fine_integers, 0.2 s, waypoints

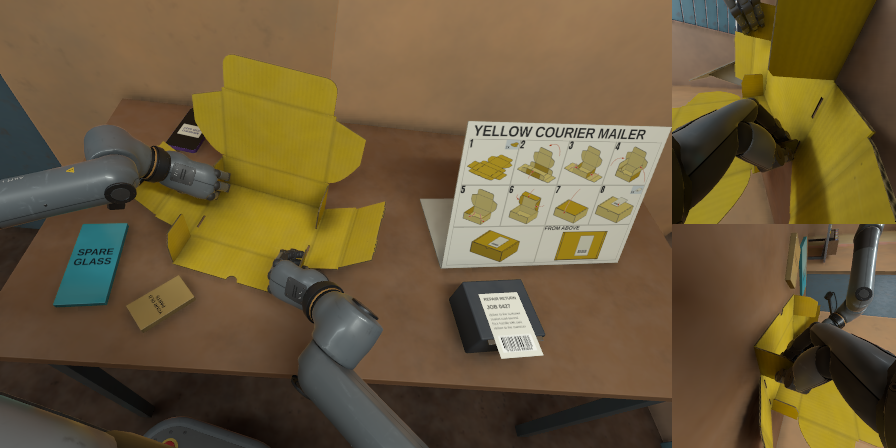R 455 -123 47, 78 4 -62, -5 100 0, 0, tips 16 41 123, 24 54 124, 6 54 124, -13 52 122. L 594 123 32, 64 4 -77, -1 100 5, 0, tips 17 -37 124, 24 -51 125, 6 -52 123, -13 -53 120. Base. Camera 128 -215 654, 60 8 -80, 27 -96 11
45516,-12291,4740,-587,22451,224,0,1632,4107,12289,2416,5443,12402,560,5373,12352,-1301,5208,12153,59383,12322,3211,113,24491,663,0,1672,-3716,12351,2385,-5133,12469,560,-5212,12277,-1314,-5323,12012,0,0,0

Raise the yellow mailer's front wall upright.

45612,-12226,4738,-550,22547,232,41,2346,7950,9959,2215,3240,11232,560,4394,11804,-1204,4551,11873,59370,12312,3050,119,24376,717,0,1896,-5326,11823,2285,-4132,12059,560,-4799,12064,-1321,-5292,11992,6,0,3
